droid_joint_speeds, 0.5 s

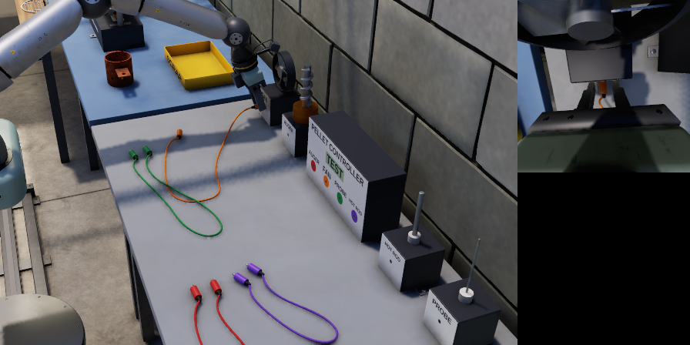R joints -17 58 -32 63 34 51 -16, 773 20 57, 29 0 -96, 0 -100 0, 32. Torso joints 473. Base. Camera 188 -1514 925, 30 78 -56, 94 -35 1

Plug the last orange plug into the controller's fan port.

[-0.01, -0.22, 0.08, 0.27, -0.03, -0.09, -0.29, 0.71, 0.000, 0.000, 0.000, 0.000]
